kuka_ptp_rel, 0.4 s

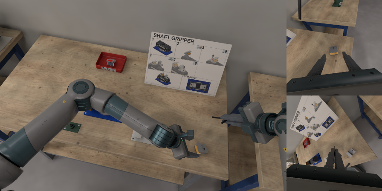R joints 95 52 -72 82 -74 80 -123, 726 -305 263, 30 50 -82, -33 -75 -57, 5. L joints 88 1 -94 93 -123 58 53, 635 -252 84, 42 -49 -76, -75 -66 0, 71. Torso joints 654. Base. Camera 249 -193 941, 49 27 -83, 51 -86 3

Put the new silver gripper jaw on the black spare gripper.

R: GRIP(0.0)
L: PTP_REL {A1 -3.87, A2 -3.84, A3 -1.60, A4 -9.77, A5 -0.96, A6 -4.49, A7 -4.57}
